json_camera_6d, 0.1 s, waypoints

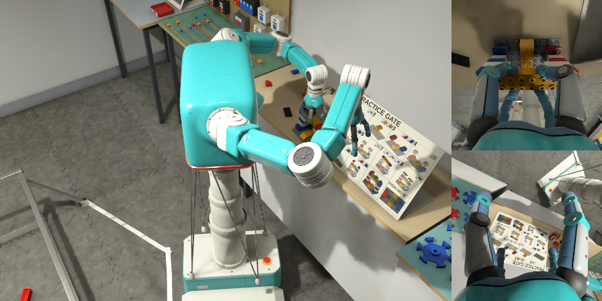R 364 -40 1458, 4 74 67, -19 -65 73, 126, tips 0 -73 123, 72 0 123, 0 72 123, -72 0 123. L 364 -139 2016, 4 74 67, 93 21 -29, 42, tips 0 28 122, 27 0 122, 0 -27 122, -27 0 122. Base. Camera 1375, -5 -74 -67
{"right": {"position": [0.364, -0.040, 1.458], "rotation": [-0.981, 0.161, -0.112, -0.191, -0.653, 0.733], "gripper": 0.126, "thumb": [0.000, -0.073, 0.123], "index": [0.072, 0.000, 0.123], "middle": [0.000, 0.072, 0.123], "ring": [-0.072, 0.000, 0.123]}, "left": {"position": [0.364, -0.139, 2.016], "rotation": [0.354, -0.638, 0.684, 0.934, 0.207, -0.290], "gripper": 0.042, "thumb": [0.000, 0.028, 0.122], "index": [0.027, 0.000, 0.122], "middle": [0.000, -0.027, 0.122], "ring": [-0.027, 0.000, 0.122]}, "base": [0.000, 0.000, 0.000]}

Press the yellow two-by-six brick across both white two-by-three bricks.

{"right": {"position": [0.364, -0.040, 1.458], "rotation": [-0.980, 0.165, -0.112, -0.193, -0.652, 0.733], "gripper": 0.126, "thumb": [0.000, -0.073, 0.123], "index": [0.072, 0.000, 0.123], "middle": [0.000, 0.072, 0.123], "ring": [-0.072, 0.000, 0.123]}, "left": {"position": [0.364, -0.136, 2.018], "rotation": [0.354, -0.638, 0.684, 0.934, 0.208, -0.290], "gripper": 0.027, "thumb": [0.000, 0.007, 0.112], "index": [-0.005, 0.000, 0.104], "middle": [0.000, 0.004, 0.105], "ring": [0.005, 0.000, 0.104]}, "base": [0.001, 0.000, 0.000]}
